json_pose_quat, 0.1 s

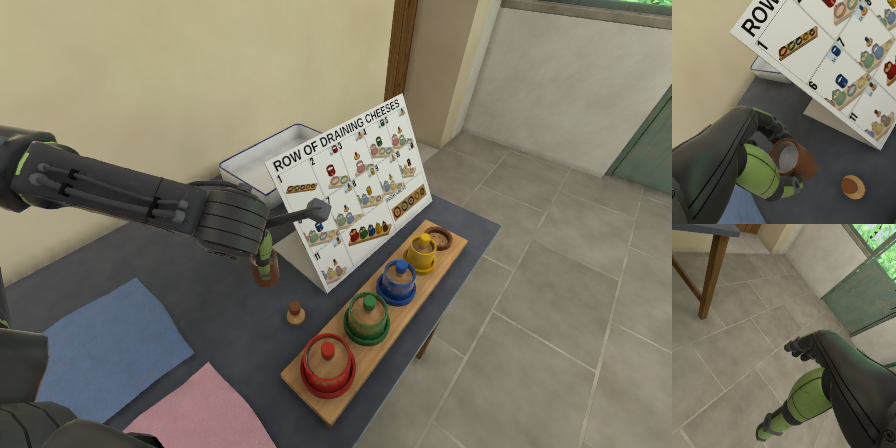R 156 -568 191, 0 0 -100, 100 0 0, 96, tips 15 -12 123, 21 106 124, 4 106 125, -13 107 122, -28 104 102. L 382 255 144, 0 0 -100, -80 -59 0, 44, tips 16 -15 125, 24 -74 125, 7 -74 126, -10 -41 65, -21 -40 58. Base. Head 18 45. Camera 97 25 575, 67 22 -71, 31 -95 0
{"right": {"position": [0.156, -0.568, 0.191], "rotation": [0.000, -0.707, -0.707, 0.000], "gripper": 0.096, "thumb": [0.015, -0.012, 0.123], "index": [0.021, 0.106, 0.124], "middle": [0.004, 0.106, 0.125], "ring": [-0.013, 0.107, 0.122], "little": [-0.028, 0.104, 0.102]}, "left": {"position": [0.382, 0.255, 0.144], "rotation": [0.002, -0.893, 0.451, -0.001], "gripper": 0.044, "thumb": [0.016, -0.015, 0.125], "index": [0.024, -0.074, 0.125], "middle": [0.007, -0.074, 0.126], "ring": [-0.010, -0.041, 0.065], "little": [-0.021, -0.040, 0.058]}, "base": [0.000, 0.000, 0.000], "head": [0.315, 0.784]}

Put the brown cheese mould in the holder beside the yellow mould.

{"right": {"position": [0.156, -0.569, 0.190]}, "left": {"position": [0.381, 0.205, 0.151], "rotation": [0.002, -0.910, 0.415, -0.001], "gripper": 0.041, "thumb": [0.016, -0.017, 0.125], "index": [0.024, -0.072, 0.125], "middle": [0.007, -0.073, 0.126], "little": [-0.021, -0.039, 0.058]}, "head": [0.314, 0.784]}
